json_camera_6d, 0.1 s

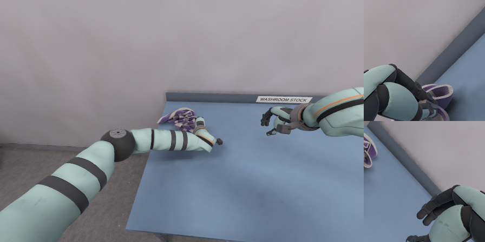R 290 24 413, 2 64 77, 7 -77 63, 26, tips 12 20 105, 18 59 105, 3 59 106. L 92 27 653, 0 25 97, 3 97 -25, 0, tips 12 -34 105, 18 -40 105, 3 -41 106. Base. Head 5 29. Camera 1302, -2 -76 -65
{"right": {"position": [0.290, 0.024, 0.413], "rotation": [-0.997, -0.038, 0.062, 0.068, -0.771, 0.633], "gripper": 0.026, "thumb": [0.012, 0.020, 0.105], "index": [0.018, 0.059, 0.105], "middle": [0.003, 0.059, 0.106]}, "left": {"position": [0.092, 0.027, 0.653], "rotation": [0.999, -0.032, 0.012, 0.034, 0.969, -0.246], "gripper": 0.000, "thumb": [0.012, -0.034, 0.105], "index": [0.018, -0.040, 0.105], "middle": [0.003, -0.041, 0.106]}, "base": [0.000, 0.000, 0.000], "head": [0.079, 0.499]}

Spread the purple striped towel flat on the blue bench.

{"right": {"position": [0.290, 0.024, 0.412], "rotation": [-0.997, -0.038, 0.062, 0.068, -0.771, 0.633], "gripper": 0.027, "thumb": [0.012, 0.020, 0.104], "index": [0.018, 0.059, 0.105], "middle": [0.003, 0.059, 0.106]}, "left": {"position": [0.096, 0.020, 0.632], "rotation": [1.000, -0.022, 0.003, 0.022, 0.969, -0.247], "gripper": 0.000, "thumb": [0.019, -0.073, 0.080], "index": [0.014, -0.014, 0.089], "middle": [0.004, -0.027, 0.097]}, "base": [0.000, 0.000, 0.000], "head": [0.080, 0.499]}
